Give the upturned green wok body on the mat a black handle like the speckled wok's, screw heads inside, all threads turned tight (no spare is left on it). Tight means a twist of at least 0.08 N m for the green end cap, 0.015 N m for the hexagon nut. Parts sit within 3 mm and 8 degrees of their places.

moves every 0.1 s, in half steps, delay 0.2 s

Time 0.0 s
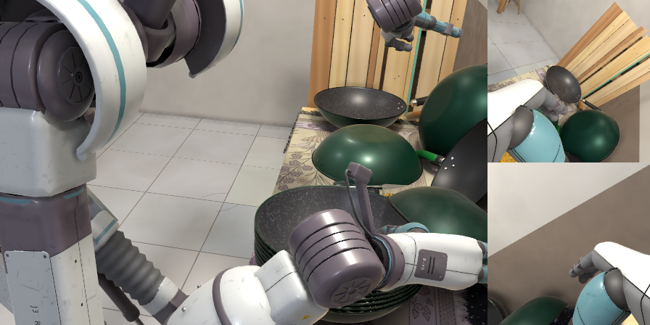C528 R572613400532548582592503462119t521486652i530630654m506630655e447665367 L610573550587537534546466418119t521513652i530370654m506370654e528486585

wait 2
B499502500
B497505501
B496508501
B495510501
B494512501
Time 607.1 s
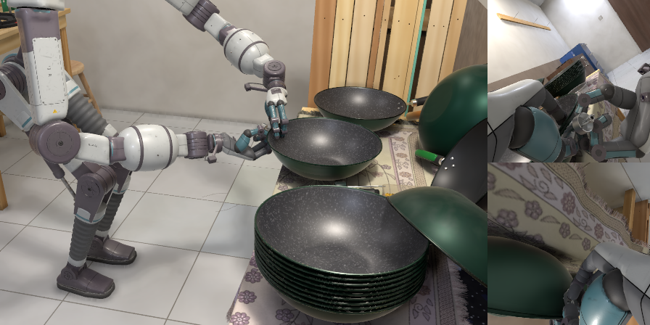C528 R526677640583445507549578538000t524544633i527573635m509554593e375654574 L531680647508586450495551586003t525445652i526406656m503437651e461608778

R499500506
R503504505
R507510505
R506510501
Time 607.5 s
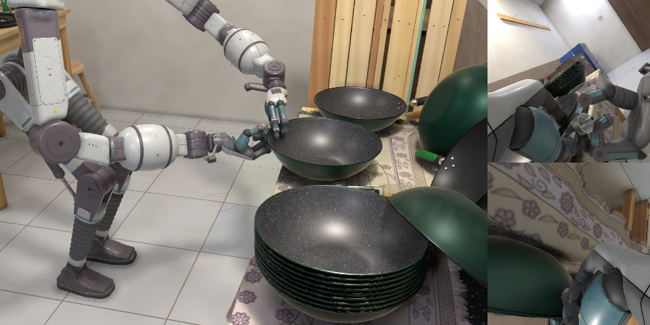C528 R526677641583445507549578538000t524544633i527572635m509554593e375654575 L531680647508586450495551586003t525445652i526406656m503437651e461608778

R501508496
hold
hold
hold
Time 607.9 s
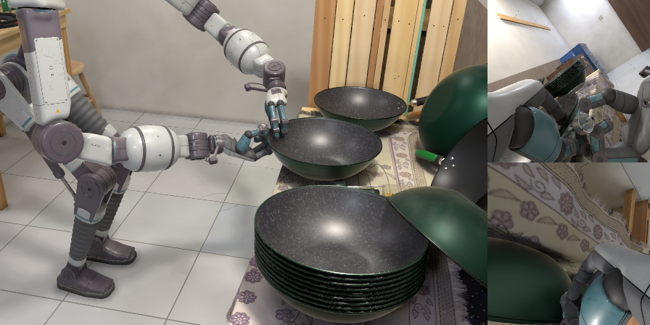C528 R527679641583445507549578538000t524543634i527572635m509554593e376654574 L531680647508586450495551586003t525445652i526406656m503437651e461608778

R502502498
R501502494
R496496491t500502499
R490488492
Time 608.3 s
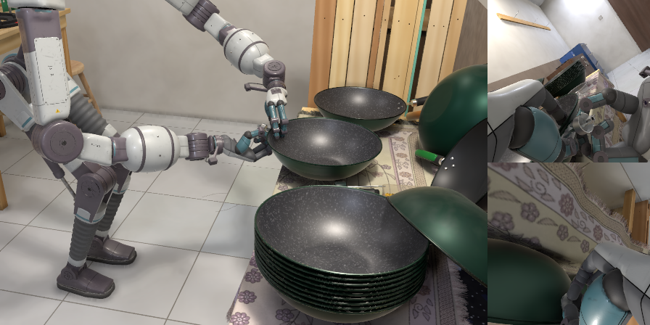C528 R527679641583445507549578538000t524543634i527572635m509554593e377654573 L531680647508586450495551586003t525445652i526406656m503437651e461608778

R492488500t500501500
R499494506
Rt500499500
hold
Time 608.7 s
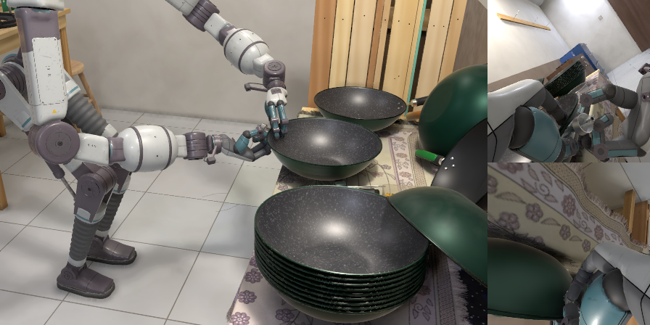C528 R526677640583445507549579538000t524545633i527572635m509554593e374654574 L531680647508586450495551586003t525445652i526406656m503437651e461608778

R500498500
Ri500501500 Li501502500
hold
hold
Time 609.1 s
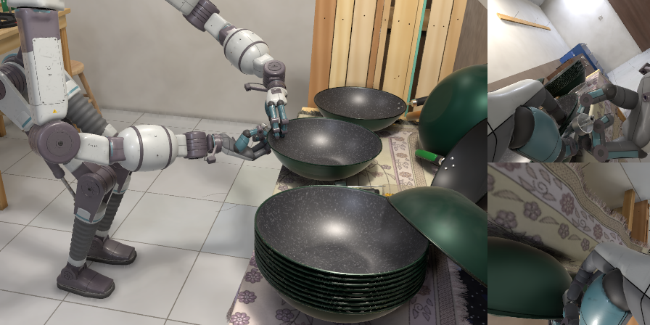C528 R526677640583445507549579538000t524544633i527572635m509554593e374654574 L532680647508586450495551586003t525445652i526406656m503437651e461608778

Ri500500501
hold
R502500502
R503498505i500499500
